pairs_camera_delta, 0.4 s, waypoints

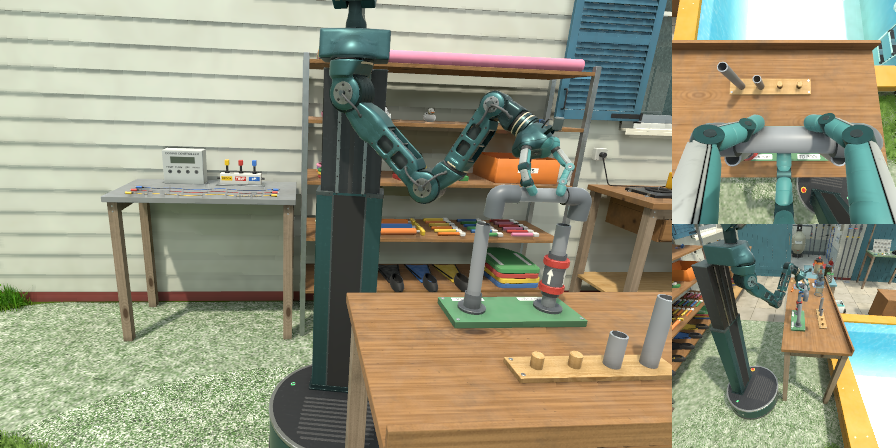R 457 -71 922, 1 97 -26, -91 12 40, 48, tips 0 -35 154, 31 18 153, -22 13 150. Base. Camera 502, 4 -96 -28

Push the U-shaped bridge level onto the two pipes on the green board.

position x=-6 y=-1 z=+33 rotation rx=-2.9 ry=-0.4 rz=-0.9 grip=-15 thumb thumb_x=+0 thumb_y=+4 thumb_z=-1 index index_x=-7 index_y=-4 index_z=-2 middle middle_x=+15 middle_y=-8 middle_z=-7 | base forward=+0 left=+0 turn_left=+0.0
